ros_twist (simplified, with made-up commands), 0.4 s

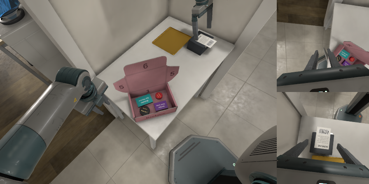R 665 -398 923, -34 -5 -94, -16 99 0, 128. L 578 340 983, 9 -4 -99, 40 -91 8, 40. Base. Camera 267 304 1539, 44 -21 -88, -58 -81 -10

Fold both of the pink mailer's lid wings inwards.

right_twist: {linear: {x: -0.057, y: 0.076, z: 0.040}, angular: {x: 0.04, y: -0.08, z: 0.32}}
right_gripper: {position: 0.115}
left_twist: {linear: {x: 0.001, y: 0.000, z: -0.001}, angular: {x: 0.00, y: 0.00, z: 0.00}}
left_gripper: {position: 0.040}
cmd_vel: {linear: {x: 0.000, y: 0.000}, angular: {z: 0.000}}
